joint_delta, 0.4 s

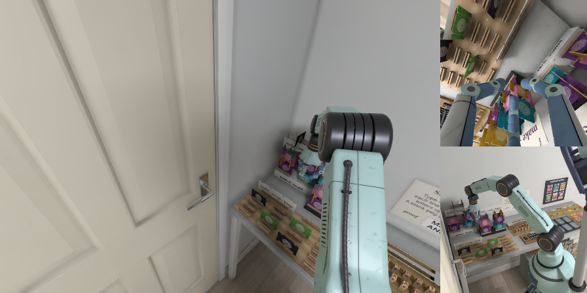R joints 54 38 74 7 62 24, 348 -487 194, 1 -2 -100, 16 -99 2, 31, tips 0 -24 147, 20 12 146, -20 12 146. Torso joints 279. Base. Camera 47 162 744, 70 -45 -55, -54 -84 0

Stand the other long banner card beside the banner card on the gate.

R415525538489418589501t500500500i500500500m500500500
